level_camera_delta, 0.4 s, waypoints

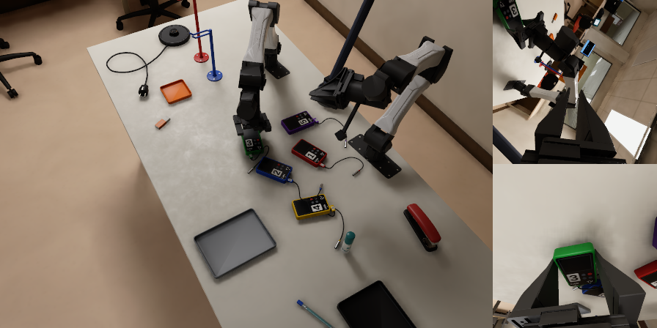R -3 1152 1000, 2 97 -22, 98 2 18, 65. L 180 859 875, -84 17 51, -31 -93 -19, 18. Camera 1178, -1 80 60, 100 1 0

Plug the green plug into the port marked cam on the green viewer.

R500506500499500500510 L500500500
